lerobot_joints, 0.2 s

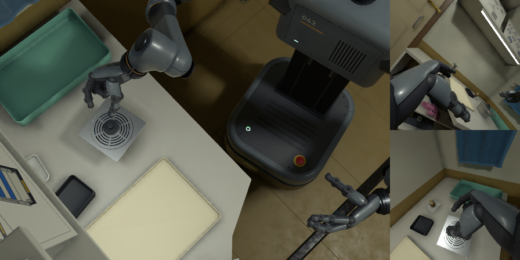R joints 16 54 -3 132 24 -113 130, 534 -374 232, 61 16 -77, 1 -98 -20, 24, tips 17 19 123, 26 74 125, 6 43 75, -13 40 66. L joints -34 60 -12 129 4 24 116, 414 181 144, 16 -98 -7, -98 -15 -16, 96, tips 17 13 122, 29 -106 124, 6 -107 125, -18 -107 121. Torso joints 592. Camera 745 34 1362, -24 -16 -96, -55 83 0
{"right_j1.pos": 15.7, "right_j2.pos": 54.0, "right_j3.pos": -3.1, "right_j4.pos": 132.0, "right_j5.pos": 24.1, "right_j6.pos": -113.1, "right_j7.pos": 130.1, "right_grip.pos": 25, "right_thumb_x.pos": 16.6, "right_thumb_y.pos": 18.9, "right_thumb_z.pos": 123.4, "right_index_x.pos": 26.0, "right_index_y.pos": 74.5, "right_index_z.pos": 124.7, "right_middle_x.pos": 5.6, "right_middle_y.pos": 43.5, "right_middle_z.pos": 75.0, "right_ring_x.pos": -13.1, "right_ring_y.pos": 39.9, "right_ring_z.pos": 66.4, "left_j1.pos": -33.8, "left_j2.pos": 59.9, "left_j3.pos": -11.9, "left_j4.pos": 128.7, "left_j5.pos": 3.7, "left_j6.pos": 23.8, "left_j7.pos": 116.0, "left_grip.pos": 100, "left_thumb_x.pos": 16.8, "left_thumb_y.pos": 12.6, "left_thumb_z.pos": 122.0, "left_index_x.pos": 29.1, "left_index_y.pos": -105.9, "left_index_z.pos": 123.5, "left_middle_x.pos": 5.6, "left_middle_y.pos": -106.9, "left_middle_z.pos": 124.6, "left_ring_x.pos": -18.0, "left_ring_y.pos": -107.0, "left_ring_z.pos": 121.0, "t1.pos": 592.5}

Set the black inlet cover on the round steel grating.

{"done": true}
